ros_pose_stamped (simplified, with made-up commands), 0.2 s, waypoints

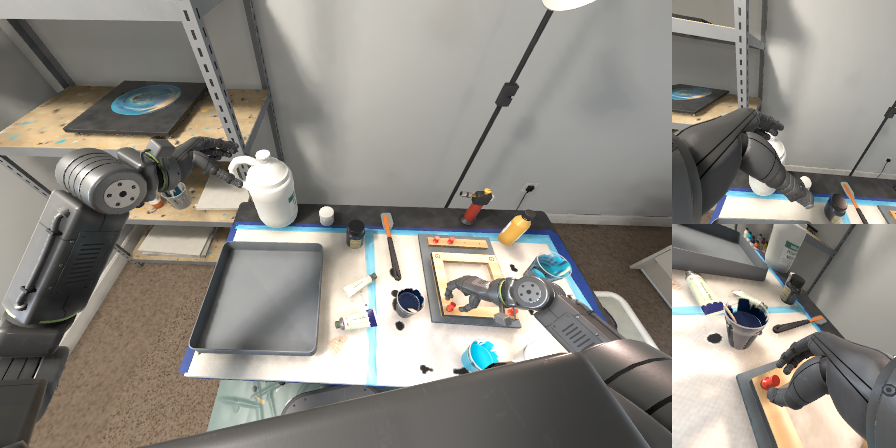R 302 -375 88, -12 17 -98, 93 38 -5, 27, tips 13 19 104, 19 60 105, 5 59 105, -8 34 55, -18 33 50. L 537 113 438, 16 -76 -63, -99 -12 -11, 81, tips 13 10 103, 18 -89 104, 3 -89 105, -11 -90 102, -24 -88 86. Base. Head -10 53. Camera 120 -9 754, 60 -11 -79, -18 -98 0
right_pose: {position: {x: 0.3020, y: -0.3746, z: 0.0875}, orientation: {x: -0.557, y: -0.824, z: -0.037, w: 0.100}}
right_gripper: {position: 0.0273}
right_thumb: {thumb_x: 0.0127, thumb_y: 0.0195, thumb_z: 0.1045}
right_index: {index_x: 0.0194, index_y: 0.0596, index_z: 0.1052}
right_middle: {middle_x: 0.0049, middle_y: 0.0591, middle_z: 0.1052}
right_ring: {ring_x: -0.0084, ring_y: 0.0338, ring_z: 0.0555}
right_little: {little_x: -0.0180, little_y: 0.0328, little_z: 0.0499}
left_pose: {position: {x: 0.5367, y: 0.1130, z: 0.4384}, orientation: {x: 0.658, y: -0.616, z: 0.355, w: 0.247}}
left_gripper: {position: 0.0806}
left_thumb: {thumb_x: 0.0126, thumb_y: 0.0103, thumb_z: 0.1033}
left_index: {index_x: 0.0178, index_y: -0.0890, index_z: 0.1043}
left_middle: {middle_x: 0.0033, middle_y: -0.0895, middle_z: 0.1053}
left_ring: {ring_x: -0.0106, ring_y: -0.0901, ring_z: 0.1021}
left_little: {little_x: -0.0237, little_y: -0.0879, little_z: 0.0858}
base: {forward: 0.0000, left: 0.0000, turn_left: 0.000}
head: {pan: -0.181, tilt: 0.919}

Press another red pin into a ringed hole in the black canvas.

right_pose: {position: {x: 0.2998, y: -0.3725, z: 0.0758}, orientation: {x: -0.557, y: -0.822, z: -0.041, w: 0.111}}
right_gripper: {position: 0.0081}
right_thumb: {thumb_x: 0.0129, thumb_y: 0.0288, thumb_z: 0.1045}
right_index: {index_x: 0.0194, index_y: 0.0491, index_z: 0.1053}
right_middle: {middle_x: 0.0049, middle_y: 0.0479, middle_z: 0.1053}
right_ring: {ring_x: -0.0084, ring_y: 0.0335, ring_z: 0.0552}
right_little: {little_x: -0.0175, little_y: 0.0329, little_z: 0.0492}
left_pose: {position: {x: 0.5364, y: 0.1134, z: 0.4385}, orientation: {x: 0.658, y: -0.617, z: 0.354, w: 0.247}}
base: {forward: -0.0001, left: 0.0003, turn_left: 0.000}
